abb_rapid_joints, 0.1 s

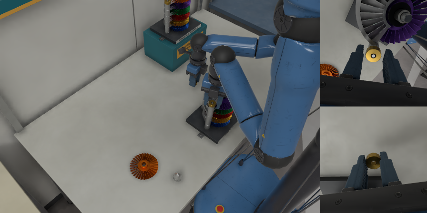R joints -26 13 71 0 -84 -163, 464 -25 70, 0 0 -100, 17 -99 0, 26. L joints -28 -20 127 0 -107 139, 282 111 190, 0 0 -100, -93 -37 0, 37. Torso joints 845. Base. Camera -33 725 1004, 43 -45 -78, -73 -68 -1
T_ROB_R: MoveAbsJ [-26.5,12.8,71.2,0.0,-83.8,-163.0], vmax, fine, tool0;
T_ROB_R: g_MoveTo 26.2;
T_ROB_L: MoveAbsJ [-27.5,-19.6,126.8,-0.1,-107.3,139.3], vmax, fine, tool0;
T_ROB_L: g_MoveTo 37.3;
Set_torso [844.7];
Set_base [0.0,0.0,0.0];

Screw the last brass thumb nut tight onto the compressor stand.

T_ROB_R: MoveAbsJ [-26.5,12.8,71.2,0.0,-83.9,-163.0], vmax, fine, tool0;
T_ROB_R: g_MoveTo 0.0;
T_ROB_L: MoveAbsJ [-27.5,-19.6,126.8,-0.1,-107.2,129.3], vmax, fine, tool0;
T_ROB_L: g_MoveTo 0.3;
Set_base [-0.1,0.0,0.0];
